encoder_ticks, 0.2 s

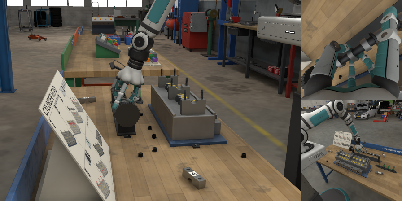R joints 17 61 90 12 10 155, 671 -179 87, 31 -6 -95, -95 5 -31, 22, tips 0 -17 146, 101 -33 140, 13 15 146, -12 16 146, -101 -33 139. Torso joints 862. Base. Camera 789 1182 466, -16 -95 -26, -99 17 1
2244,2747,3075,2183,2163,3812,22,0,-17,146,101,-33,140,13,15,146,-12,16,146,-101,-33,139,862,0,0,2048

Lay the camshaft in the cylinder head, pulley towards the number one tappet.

2244,2744,3078,2186,2162,3810,7,0,12,125,96,-31,142,-6,-6,128,5,-6,128,-101,-32,140,863,0,0,2048
